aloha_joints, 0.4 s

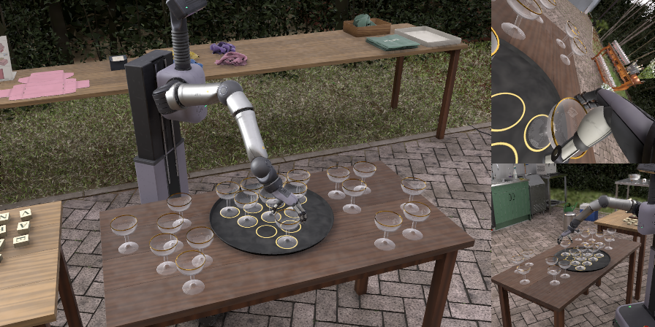R joints 108 2 -33 73 -82 30 92, 614 -324 111, 0 0 -100, 100 -4 0, 81, tips 12 -17 99, 18 93 103, 3 95 102, -10 92 100. Torso joints 773. Base. Camera 1033 -1608 1055, -36 80 -48, 92 40 -3
[1.891, 0.027, -0.573, 1.279, -1.423, 0.531, 1.608, 1.00, 0.012, -0.017, 0.099, 0.018, 0.093, 0.103, 0.003, 0.095, 0.102, -0.010, 0.092, 0.100, 0.773, 0.000, 0.000, 0.000]

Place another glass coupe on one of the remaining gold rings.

[1.911, 0.024, -0.584, 1.294, -1.439, 0.542, 1.620, 1.00, 0.012, -0.021, 0.098, 0.018, 0.100, 0.097, 0.003, 0.101, 0.099, -0.010, 0.100, 0.096, 0.773, 0.000, 0.000, 0.000]
